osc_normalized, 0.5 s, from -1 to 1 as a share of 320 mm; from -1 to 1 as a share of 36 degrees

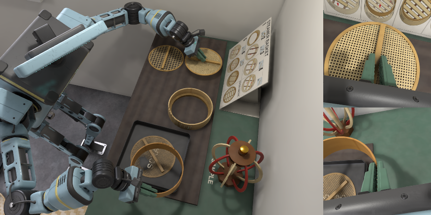R 675 -333 161, 73 14 -66, 20 -98 1, 4. L 677 433 79, 67 5 -74, 7 -100 -1, 11. Base. Camera 794 -594 1139, -18 52 -83, 95 32 0

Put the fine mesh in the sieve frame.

[-0.021, 0.308, -0.016, -0.038, -0.024, 0.233, 0.99, 0.023, -0.359, 0.080, 0.002, 0.002, -0.312, 1.00, 0.000, 0.000, 0.000]
